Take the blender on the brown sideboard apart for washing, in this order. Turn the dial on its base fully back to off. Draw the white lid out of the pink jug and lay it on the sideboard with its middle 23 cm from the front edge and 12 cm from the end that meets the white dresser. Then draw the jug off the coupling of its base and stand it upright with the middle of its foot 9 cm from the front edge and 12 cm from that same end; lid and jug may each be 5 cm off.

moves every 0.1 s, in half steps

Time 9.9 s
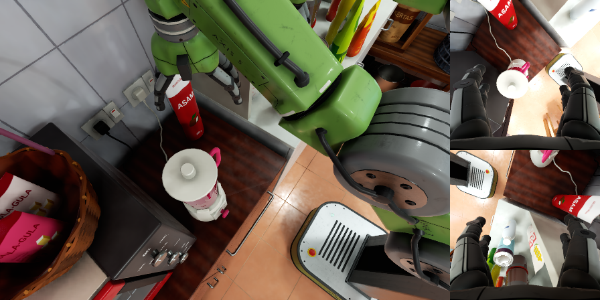C564 R521580352493600496403494525126t518426647i518574647m482574647r482426647e593548331 L484580319498599512600501505126t518574647i518426647m482426647r482574647e543551271

R506500499 L504500499t500499500i500501500m500501500r500499500
Rt500506500i500494500m500494500r500506500 L499510506505506505500t500494500i500506500m500506500r500494500
Rt500512500i500489500m500489500r500511500 L489528518514516513500t500488500i500512500m500512500r500488500
Rt500511500i500489500m500489500r500511500 L485550528519526522500t500488500i500512500m500512500r500488500
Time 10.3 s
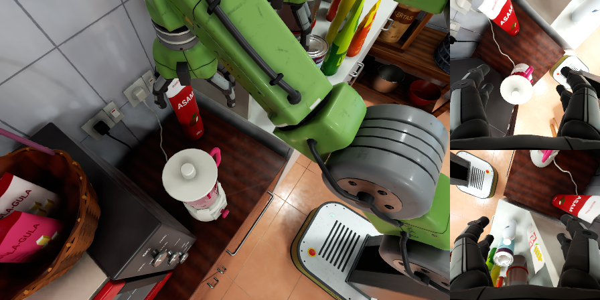C564 R522580352493600496403495524115t518435647i518565647m482565647r482435647e593548331 L482584322494598519600507498114t518565647i518435647m482435647r482565647e542558272

Rt500509499i500489499m500489499r500511499 L491566527521536530500t500491500i500511500m500511500r500489500
Rt500506500i500489500m500489500r500511500 L505574519518544536500t500494500i500511500m500511500r500489500
Rt500505500i500489500m500489500r500511500 L519576507511550541500t500495500i500511500m500511500r500489500e533636483
R500502490502492502500t500505500i500488500m500488500r500512500 L533574498503550541500t500495500i500511500m500511500r500489500
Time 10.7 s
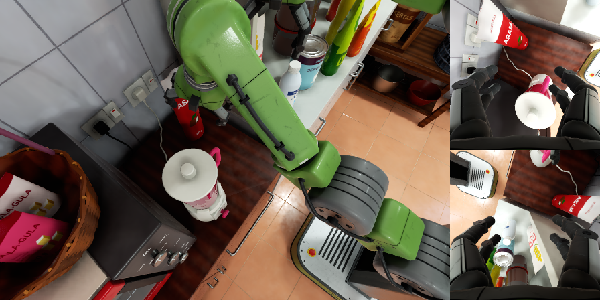C564 R521580352494600496403495524094t518443647i518553647m482553647r482447647e593548331 L482599326477591534588535468092t518556647i518448647m482448647r482552647e545587270

R489506480505482507500t500507500i500489500m500489500r500511500 L541576487495552542500t500494500i500511500m500511500r500489500
R477508470508472510500t500508500i500489500m500489500r500511500 L544574479487550540500t500493500i500511500m500511500r500489500
R470514460510464512500t500508500i500488500m500488500r500512500 L545576473481548541500t500492500i500511500m500511500r500489500
R466514453512460514500t500509500i500488500m500488500r500512500 L544576471473548538500t500491500i500512500m500512500r500488500
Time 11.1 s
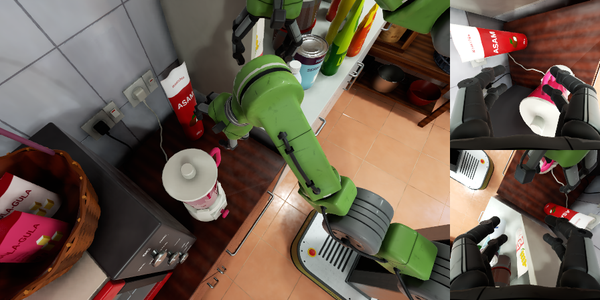C564 R515582345487599500401487501071t518452647i518539647m482539647r482461647e591554328 L491614321462585537557553437071t518548647i518460647m482460647r482540647e558610264

R466514449512458514500t500509500i500490500m500490500r500510500 L544574467467546537500t500491500i500512500m500512500r500488500
R467514447512456514500t500509500i500495500m500495500r500505500 L543574465463544536500t500491500i500505500m500505500r500495500
R469514446511456516500t500510500i500497500m500497500r500503500 L539574460462540534500t500490500i500505500m500505500r500495500
R469516446513456517500t500504500i500493499m500493499r500507499 L535574460458538533500t500488500
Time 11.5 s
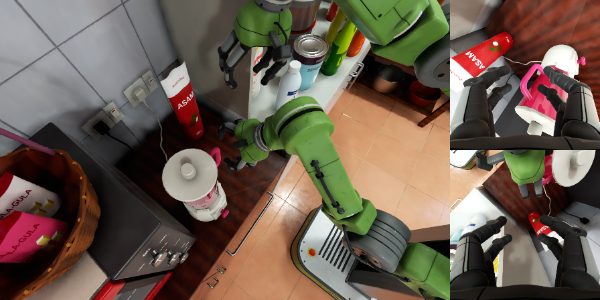C564 R507585334476597502407478469052t518464647i518532647m482532647r482468647e587563322 L498629313450582529519543412051t518536647i518469647m482469647r482531647e572625257

R469516448514458515500t500516496i500474492m500474492r500526492 L534572459456536531500t500495499i500510498m500510498r500490498
R469518446514458513500t500504500i500500499m500500499r500500499 L528572456452534530500t500484495i500527491m500527491r500473491
R469520446514456513500t500511498i500492498m500492498r500508498 L524572455450530528500t500498500i500502500m500502500r500498500
R469522448516456513500t500496502i500514504m500514504r500486504 L522572457448528528500i500493502m500493502r500507502
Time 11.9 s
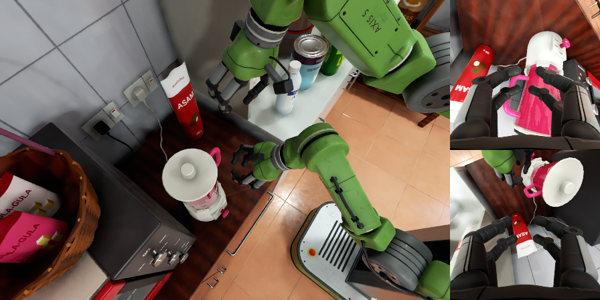C564 R499589322467594503425475439032t518473645i518522644m482522644r482478644e585571315 L503644304438577515490511401026t518525645i518483644m482483644r482517644e586636248

R470520448518458513500t500497501i500509502m500509502r500491502e499530471 L520572457449524526500t500505502e528518479
R470520448518458513500 L516570456447522525500
R471520446518458513500 L514572454447522525500
R471520446518458513500 L512568455445520523500
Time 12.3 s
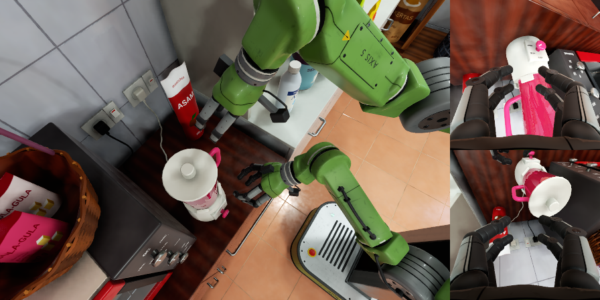C564 R492594311457590504449480416046t518469647i518531646m482531646r482469646e584577309 L506659294426567498475470408041t518529646i518472647m482472647r482528647e596642239

R471518446518458513500 L507566459441516522500
R471520446520458512500 L503566462440514520500
R470518448520460512500 L500562464438512520500
R472518452520464514500 L498556467438512516500
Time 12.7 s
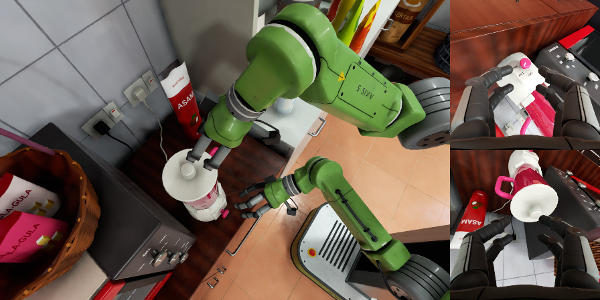C564 R484598300449586503478490403046t518469647i518531646m482531646r482469646e584582303 L505672285417551479474430434041t518529646i518472647m482472647r482528647e600646234

R475516459518468513500 L496548475441510512500
R479518472515472509500 L495536483446506509500
R483520483511478506500 L493524491454504506500
R489516492507486505500 L494514497471502503500
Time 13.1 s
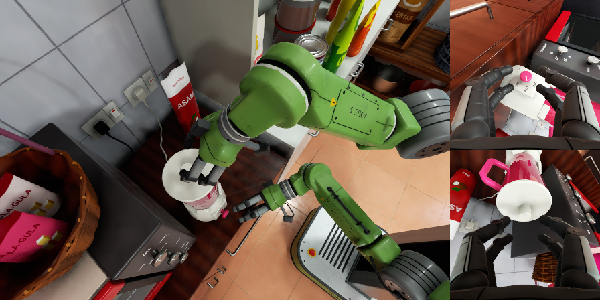C564 R479602294444583501497499400046t518469647i518531646m482531646r482469646e583585300 L503679281413536467476410465041t518529646i518472647m482472647r482528647e599648237

hold
L502498498498500502500
hold
hold
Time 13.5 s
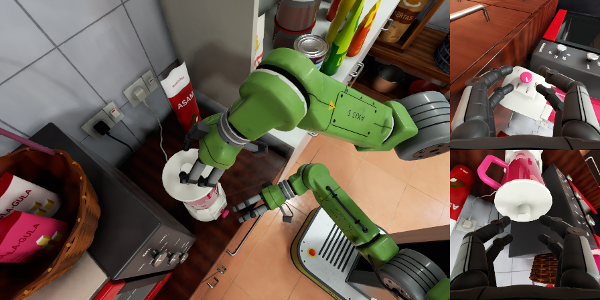C564 R479603294443582501498500400046t518469647i518531646m482531646r482469646e583586300 L503679281413535466476408468041t518529646i518472647m482472647r482528647e598649237

hold
R504498503
R506496503 L504500501
R508496503
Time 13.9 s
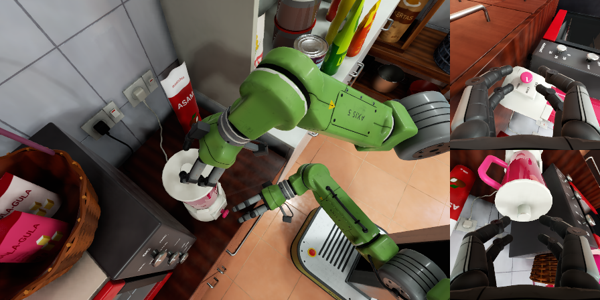C564 R479603294443582501498500400046t518469647i518531646m482531646r482469646e583586300 L503680281413535466476409467041t518529646i518472647m482472647r482528647e598649237

L504498501
hold
R504498499500498500500
L500498498
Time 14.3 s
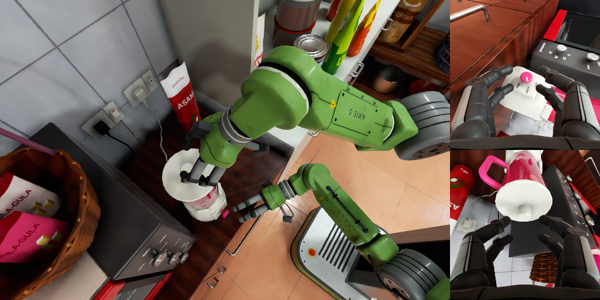C564 R479603294443582501499500400046t518469647i518531646m482531646r482469646e584587300 L503680281413535466476409467041t518529646i518472647m482472647r482528647e598649237

R504498501500500500500 L489502494
L477506492
L468508488e490496508
L466506488
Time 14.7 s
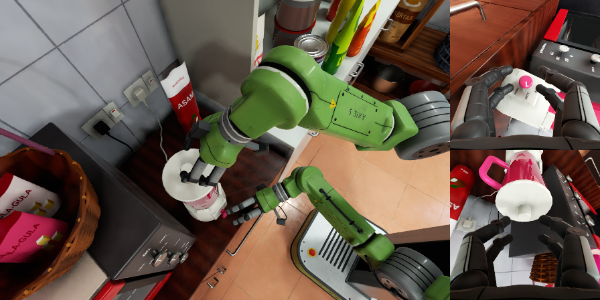C564 R479602294443582501498500400046t518469647i518531646m482531646r482469646e584587300 L498681279413535466476408467041t518529646i518472647m482472647r482528647e597649238

L471506489
L479504490500502500500
R504498501 L489502494
hold
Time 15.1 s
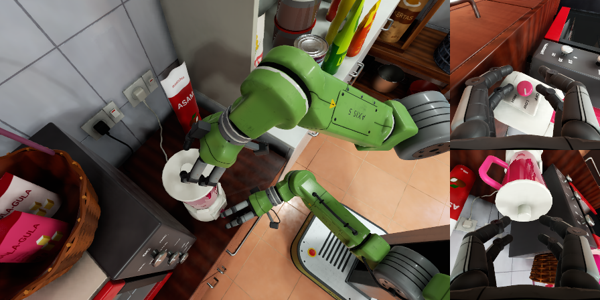C564 R479603294443582501498500400046t518469647i518531646m482531646r482469646e584587300 L493683278413535467476409468041t518529646i518472647m482472647r482528647e596649239

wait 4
L504496501
hold
hold
L502498500
hold
Lm500509500r500491500
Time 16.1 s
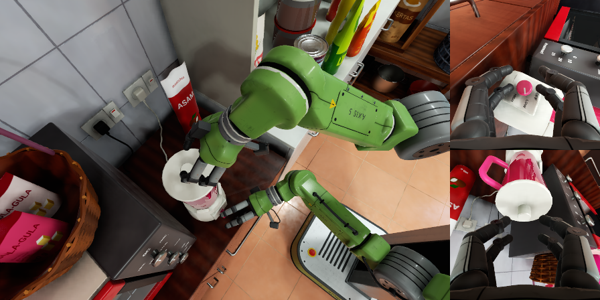C564 R479603294443582501498500400046t518469647i518531646m482531646r482469646e584586300 L493682278412535467476409468041t518529646i518472647m482472647r482528647e596649239

Lm500517497r500483497
Lm500517497r500483497
Lm500517495r500483495
Lm500519493r500481493
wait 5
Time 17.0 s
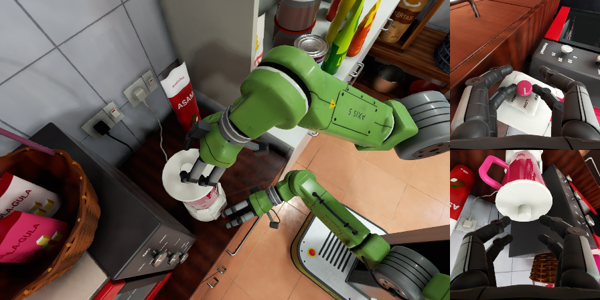C564 R479603294443582501498500400046t518469647i518531646m482531646r482469646e584586300 L493682278412535467476409468041t518529646i518472647m482479647r482519646e596649239

L502496500509500493500
L502496500519500487500
L502496500525500482500
L502496500530500479500
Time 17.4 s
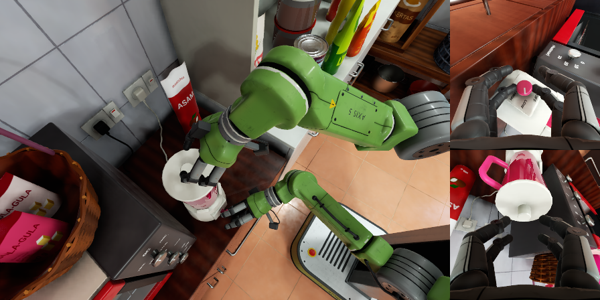C564 R479603294443582501498500400046t518469647i518531646m482531646r482469646e584586300 L493682278417548472467417455041t518529646i518472647m482479647r482519646e597648238

L502496500530500477500
L502496500530500477500
L502496500530500477500
L502496498531500475500
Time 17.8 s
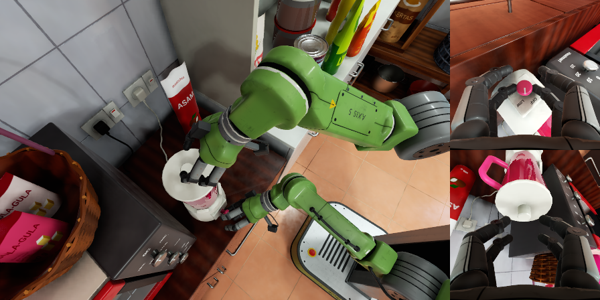C564 R479603294443582501498500400046t518469647i518531646m482531646r482469646e584586300 L493683278426566485454436439041t518529646i518472647m482479647r482519646e597646236

L502496498530500477500
L502496500532500477500
L502496500530500477500
L502496498530500477500
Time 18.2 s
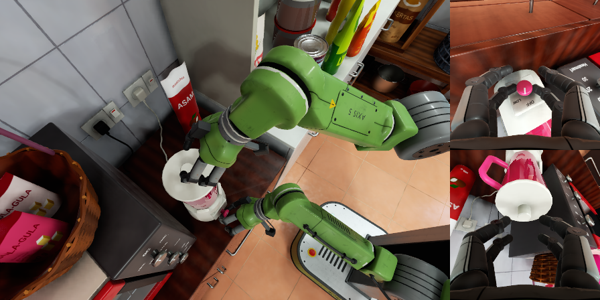C564 R479603294443582501498500400046t518469647i518531646m482531646r482469646e584587300 L494683278439579502445460427041t518529646i518472647m482479647r482519646e596644235

L502496498530500477500
L502496498532500477500
L502496500532500477500
L502496500530500477500
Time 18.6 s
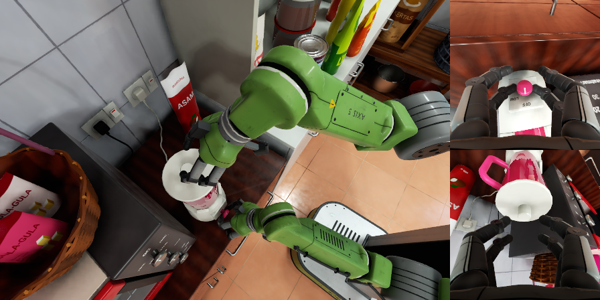C564 R479603294443582501498500400046t518469647i518531646m482531646r482469646e584587300 L494683278453586521441487420041t518529646i518472647m482479647r482520646e593643234

L502496500526500480500
L502496500521500483500
L504496501514500490500
hold
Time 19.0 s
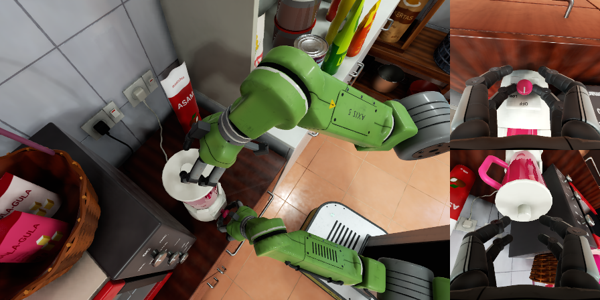C564 R479603294443582501498500400046t518469647i518531646m482531646r482469646e584587300 L494683279462587532441504420041t518529646i518472647m482479647r482519646e590643234

hold
Lm500514495r500486495
L506496499m500505499r500495499
L511492498508496501500m500499500r500501500
L515486496516490501500t500502500i500498500r500501500
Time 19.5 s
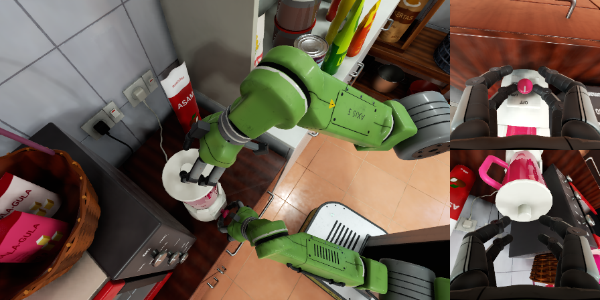C564 R479603294443582501498500400046t518469647i518531646m482531646r482469646e584587300 L495682278461585535442507419041t518529646i518472647m482479647r482521647e591643234

L518468501522486502500t500503500i500497500m500498500r500501500
L516450511523482506500t500504500i500496500m500497500r500502500
L515438521518482511500t500507500i500493500m500488500r500511500
L516432527512486514500t500511500i500489500m500482500r500518500
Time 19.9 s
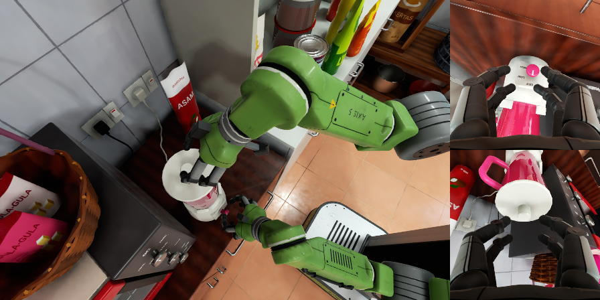C564 R479603294443582501498500400046t518469647i518531646m482531646r482469646e584586300 L497671281451577541452516414052t518535646i518466647m482473647r482526647e596650232

L517426529505488519500t500515500i500485500m500479500r500522500
L518424527500490520500t500518500i500482500m500479500r500521500
L516422523500492524500t500518500i500481500m500480500r500520500
L513422519499494526500t500518500i500481499m500481499r500519499
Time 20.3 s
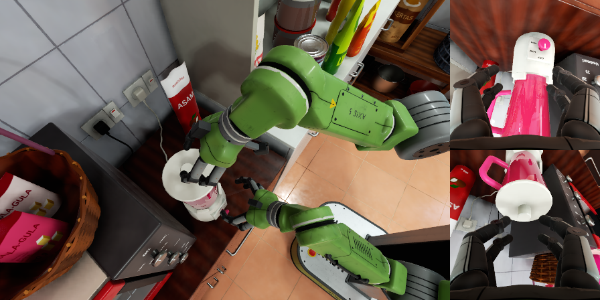C564 R479603294443582501498500400046t518469647i518531646m482531646r482469646e584586300 L500655287437568538456509411094t518556647i518446647m482448647r482552647e599650232

L504424513501492527500t500517500i500481499m500481499r500519499
L494424509503492529500t500513501i500483500m500481500r500519500
L483430505505492531500t500506501i500489500m500487500r500514500
L473438501507492532500t500505500i500495500
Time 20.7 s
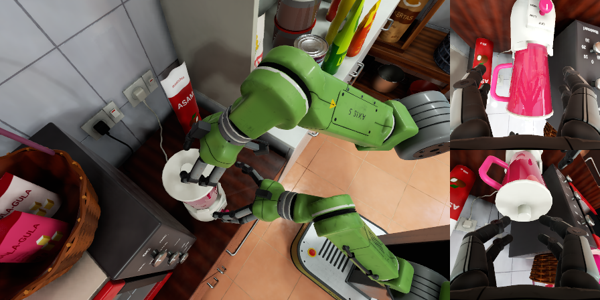C564 R479603294443582501498500400046t518469647i518531646m482531646r482469646e584586300 L497639288422552535460502408126t518571648i518426647m482427647r482573647e600650232

L468452496507494530500
L468468494506494525500t500502499
L482482497504496515500
L496494499
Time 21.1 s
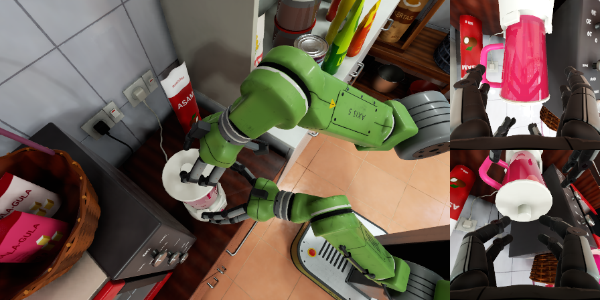C564 R479603294443582501498500400046t518469647i518531646m482531646r482469646e584586300 L491633287415540534463500407126t518574647i518426647m482426647r482574647e599651232

hold
Le491522507
hold
L502498500
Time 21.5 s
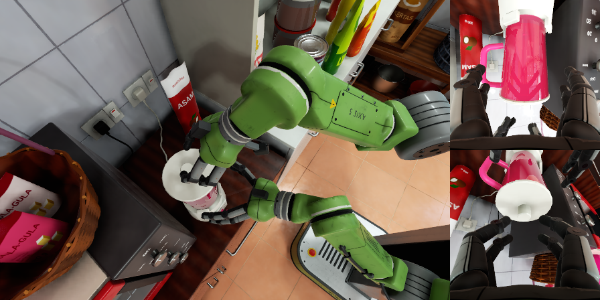C564 R479603294443582501498500400046t518469647i518531646m482531646r482469646e584586300 L491633287414539534463500407126t518574647i518426647m482426647r482574647e599653232

hold
R502500500 L500500502
R492512501 L484506507
R482526501 L465514514
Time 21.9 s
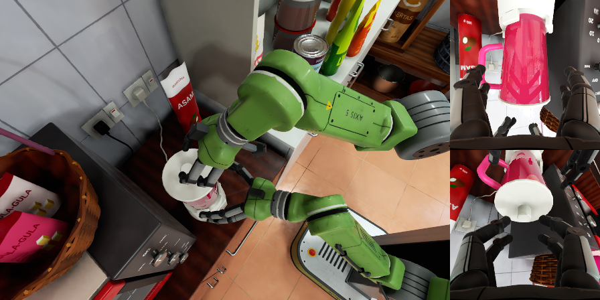C564 R478604294443582501498500400046t518469647i518531646m482531646r482469646e583586300 L489634288414539534463500407126t518574646i518426647m482426647r482574647e598653233

R473536501 L450522520
R471540503 L445524523
R473534503 L453520522
R482524501 L467516517
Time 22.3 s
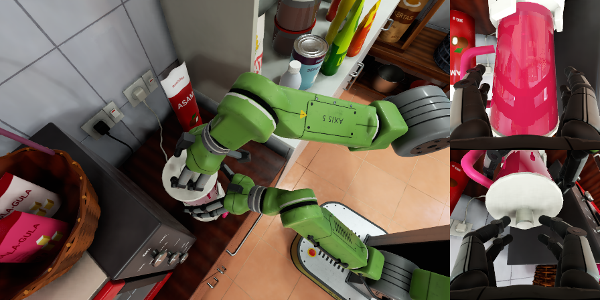C564 R471613295443582501498500400046t518469647i518531646m482531646r482469646e581583300 L477640293415540534463500407126t518574646i518426647m482426647r482574647e590653237

R494512499 L484508507
Le493510503
L504496501
hold
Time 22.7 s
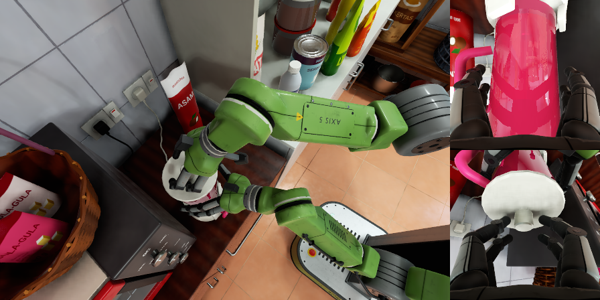C564 R470613294443582501498500400046t518469647i518531646m482531646r482469646e581582300 L476640293414539534463500407126t518574646i518426647m482426647r482574647e588653238

Rt500503500i500498500m500498500r500502500 Lt500497500i500503500m500503500r500497500
Rt500508500i500492500m500492500r500508500 Lt500491500i500508500m500508500r500491500
Rt500512500i500488500m500488500r500512500 Lt500488500i500512500m500511500r500488500
Rt500512500i500488500m500488500r500512500 Lt500489500i500511500m500511500r500489500
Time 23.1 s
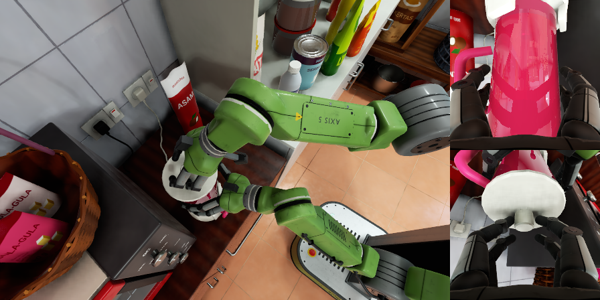C564 R470614294443582501498500400030t518477647i518523647m482523646r482477646e581582300 L476640293415539534463500407111t518564647i518436647m482435647r482566647e588653238

Ri500488500m500488500r500512500 Lt500492500i500511500r500497500
Rt500509496i500487495m500489495r500511495 Lt500495501i500508501m500510502r500489502
Rt500523488i500468483m500472485r500528485 Lt500482503i500532501m500535502r500463502
Rt500535479i500453468m500461472r500539472 Lt500465502i500555495m500558496r500440495
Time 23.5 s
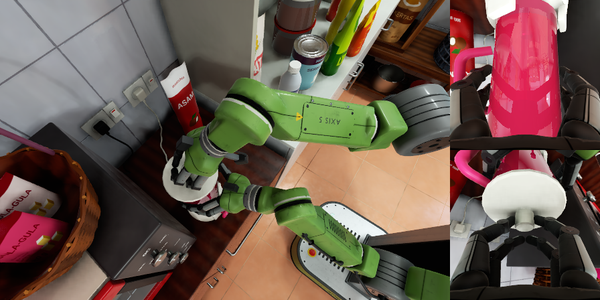C564 R470614294443582501498500400025t519480646i518521646m482505640r482495640e581583300 L476640293415540534463500407106t518562647i518440647m482437647r482564646e588653238

Rt500536479i500453468m500468477r500532477 Lt500459499i500563490m500566490r500433490
Rt500537479i500451467m500469479r500531479 Lt500459499
R506496501 Li500561490
Lr500433490
Rm500469478r500531478 Lm500564490
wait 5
R506490501
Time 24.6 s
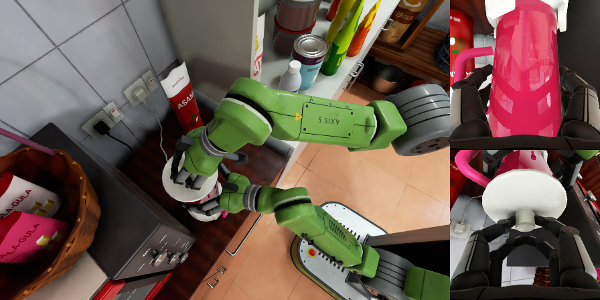C564 R470614294443582501498500400024t519481646i518521646m482505641r482495641e581583300 L476640293415540534463500407104t518561648i518441647m482438647r482564647e588653239

R506486501
R506478501
R506472499
R508468499
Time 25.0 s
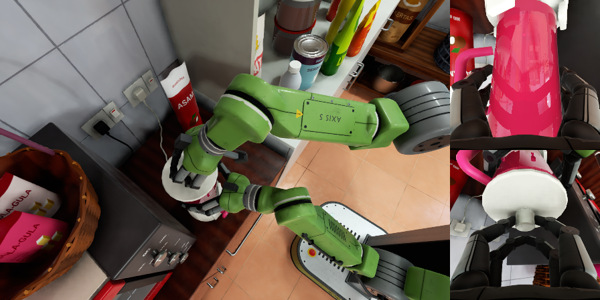C564 R470612294443582501498500400024t519481646i518521646m482505641r482495641e581581300 L476640293414539534463500407104t518561648i518441647m482438647r482564646e588653239

R508466501
R508464501
R508476501
R506488499
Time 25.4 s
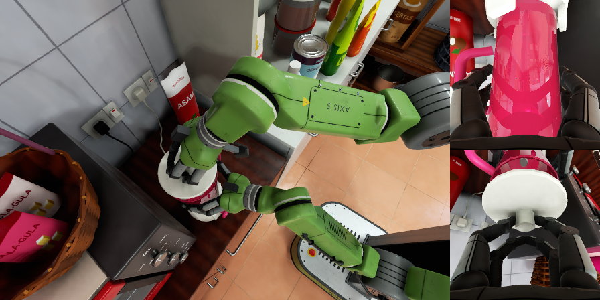C564 R470605294443582501498500400024t519481646i518521646m482505641r482495641e580576300 L476640293415540534463500407104t518561648i518441647m482438647r482564647e588653239

hold
hold
R506498501
hold
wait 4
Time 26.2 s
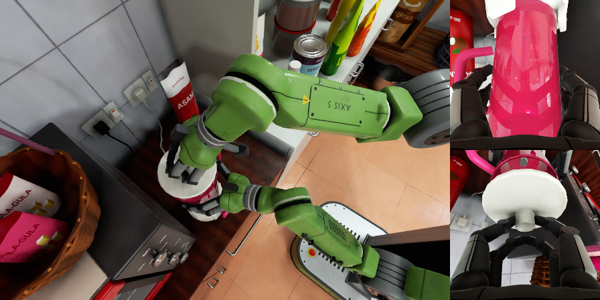C564 R470605294443582501498500400024t519481646i518521646m482505641r482495641e580575300 L476640293415540534463500407104t518561648i518441647m482438647r482564647e588653239

R509494530
R510490561
R513490588500502500500t500536480i501451466
R515492598
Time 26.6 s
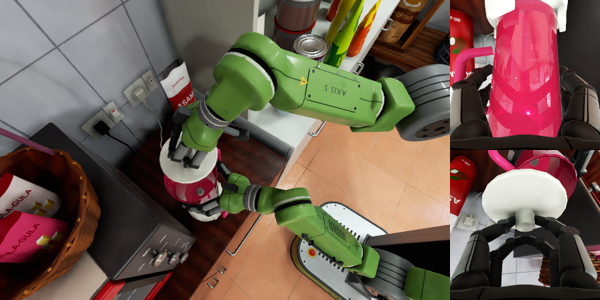C564 R471603305443582501498500400024t519481646i518521646m482505641r482495641e581577306 L476640293415540534463500407104t518561648i518441647m482438647r482564647e588653239

R519500603500504500500 Lt500460498r500432489
R521508603500508500500
R522524597500512500500
R523540589500512500500
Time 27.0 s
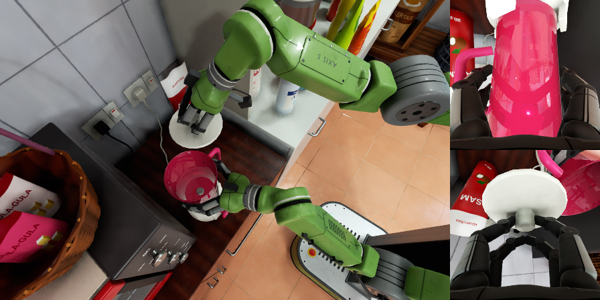C564 R474606327443582504493500400024t519481646i518521646m482505641r482495641e582582316 L476640293415540534463500407104t518561648i518441647m482438647r482564647e588653239

R523562575500514500500
R524578561502516500500
R523592545502518500500
R518596534500518500500
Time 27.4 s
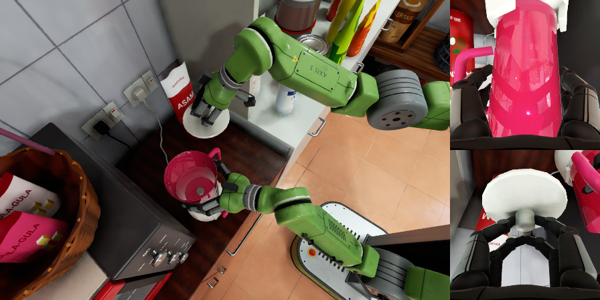C564 R478622340444582511482500402024t519481646i518521646m482505641r482495641e585597321 L476640293415540534463500407104t518561648i518441647m482438647r482564647e588653238

R516600523500516500500
R517600517500514500500
R518602513500512500500
R518602511500512500500
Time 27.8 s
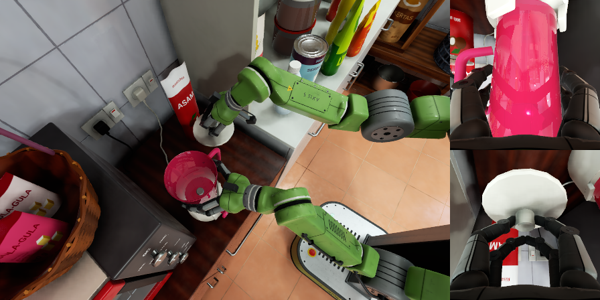C564 R481643345445582516471500404024t519481646i518521646m482505641r482495641e589611321 L476640293415540534463500407104t518561648i518441647m482438647r482564647e588653238

R519604509500510500500
R517602507502508502500
R517602505
R516596503
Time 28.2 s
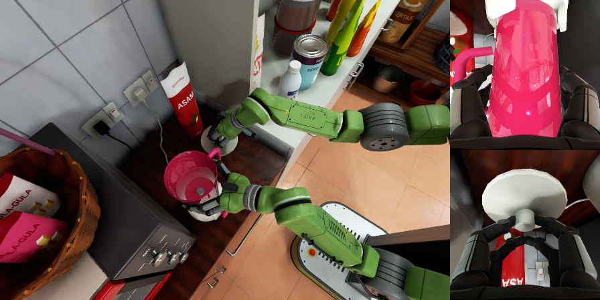C564 R484665346446582520466500406024t519481646i518521646m482505641r482495641e594622320 L476640293415540534463500407104t518561648i518441647m482438647r482564647e588653239

R512586502
R508572501
R506554501
R506536501i501450465
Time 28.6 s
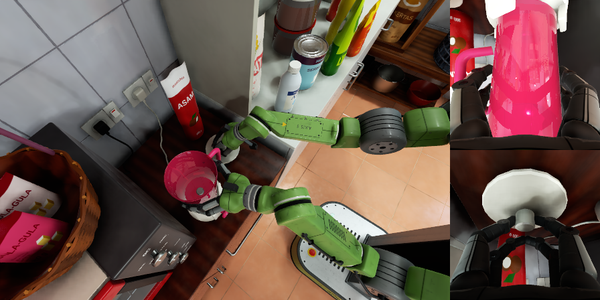C564 R485682347446582520466500406024t519481646i518521646m482505641r482495641e595625320 L476640293415540534463500407104t518561648i518441647m482438647r482564647e588653239

R504516501
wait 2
Ri501451465
Rt500528487i501460477m500476484r500524484
Rt500510497i500484495m500491496r500509496
R504498499t500499500i500500501m500500501r500500501
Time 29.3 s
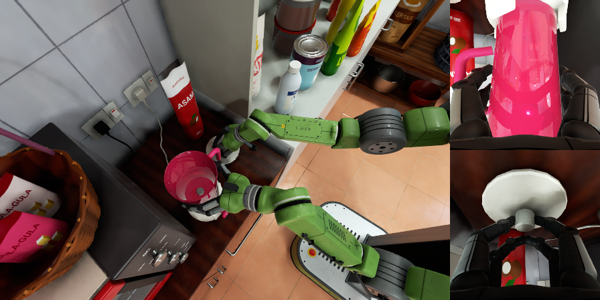C564 R485684347446582520466500406026t519480646i518521646m482505641r482495641e595625320 L476640293415540534463500407104t518561648i518441647m482438647r482564647e588653239

R504496501t500499500i500501500m500501500r500499500
R504492501t500499499i500501499m500501499r500499499
R506478499t500499499i500502499m500501499r500499499
R509460497t500495500i500505500m500508501r500492501
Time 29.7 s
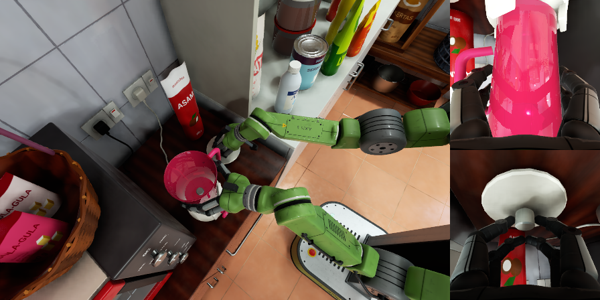C564 R485681347446582520466500406031t519477646i518524646m482508641r482492641e595626320 L476640293415540534463500407104t518561648i518441647m482438647r482564647e588653239

R513436496t500487500i500512500m500520504r500480504
R517418497500498500500i500510500m500521504r500478504
R519402497t500494500i500506500m500518503r500482503
R521392498m500510502r500490502 Lt500461499m500565490r500431489
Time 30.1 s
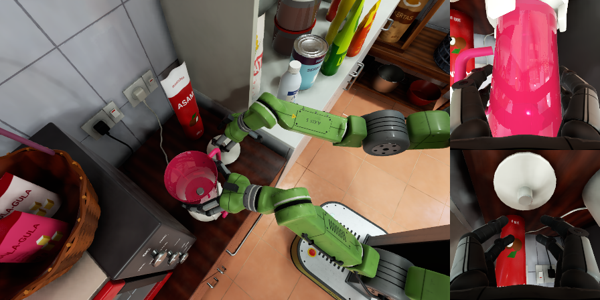C564 R488664346446582519467500406052t519466646i518533646m482529645r482471645e598627320 L476640293415540534463500407104t518561648i518441647m482438647r482564647e588653238

R523388496500498500500r500495501
R523388494t500501501m500503501
R523388496498498498500
R523386496498498498500
